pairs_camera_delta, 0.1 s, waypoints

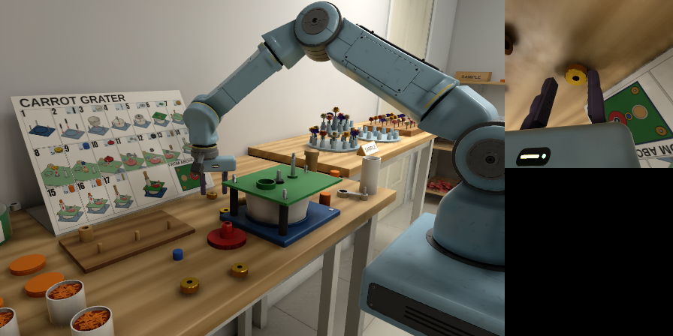R -121 57 888, -2 96 28, -99 3 -16, 43. Camera 328, 2 -96 -28

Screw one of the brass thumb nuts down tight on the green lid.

position x=+1 y=+10 z=+3 rotation rx=-0.4 ry=+0.2 rz=-0.2
